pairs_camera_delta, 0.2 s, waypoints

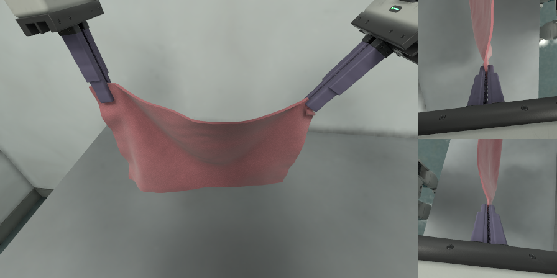R 189 -68 366, -53 63 57, 6 -64 76, 3. L -191 -84 383, 14 76 63, -6 64 -76, 3. Base. Head 0 40. Camera 740, 0 -77 -64

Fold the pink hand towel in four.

R: position x=+0 y=+0 z=+1 rotation rx=-0.1 ry=-0.1 rz=-0.1 grip=-2 | L: position x=+0 y=+0 z=+1 rotation rx=-0.2 ry=+0.1 rz=+0.0 grip=-3
